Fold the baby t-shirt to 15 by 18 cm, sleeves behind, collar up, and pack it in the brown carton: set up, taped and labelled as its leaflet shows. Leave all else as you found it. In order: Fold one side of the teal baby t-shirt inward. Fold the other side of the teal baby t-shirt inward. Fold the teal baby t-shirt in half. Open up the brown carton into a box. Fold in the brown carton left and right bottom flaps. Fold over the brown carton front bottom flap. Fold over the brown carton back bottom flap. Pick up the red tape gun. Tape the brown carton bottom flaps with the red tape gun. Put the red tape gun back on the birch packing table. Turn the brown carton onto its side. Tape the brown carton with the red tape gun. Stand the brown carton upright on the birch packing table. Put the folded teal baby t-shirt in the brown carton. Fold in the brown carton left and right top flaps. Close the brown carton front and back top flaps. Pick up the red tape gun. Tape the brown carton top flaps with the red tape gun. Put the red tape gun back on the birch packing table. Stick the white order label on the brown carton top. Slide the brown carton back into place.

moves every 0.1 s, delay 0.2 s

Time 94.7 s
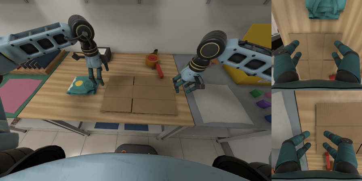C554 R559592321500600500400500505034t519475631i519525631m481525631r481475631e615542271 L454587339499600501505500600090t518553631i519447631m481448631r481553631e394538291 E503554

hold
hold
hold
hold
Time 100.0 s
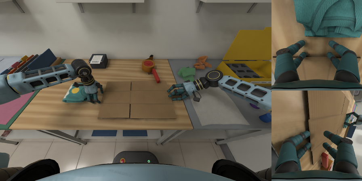C551 R556615334423564501436423500034t519475631i519525631m481525631r481475631e622558264 L440619335500600500501500600060t518538631i519462631m481462631r481538631e387550281 E500552

R499500499
hold
hold
hold
hold
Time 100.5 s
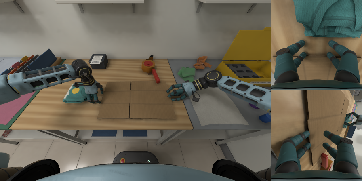C551 R555616334423564501436423500034t519475631i519525631m481525631r481475631e621558264 L440620335500600500501500600060t518538631i519462631m481462631r481538631e387550281 E500552

R499499499
hold
hold
Rt500501500
R499500499
hold
R498500499
hold
R498499499
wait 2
R498499499
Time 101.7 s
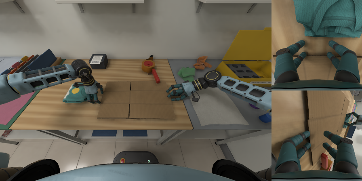C551 R555616334424564501436424500034t519475631i519525631m481525631r481475631e621558264 L440620335500600500501500600060t518538631i519462631m481462631r481538631e387550281 E500552

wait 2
Lm500500501
R498500499
L500500499
hold
R498499499t500500501
R499499499r500501500
Lm500499500
R500500499
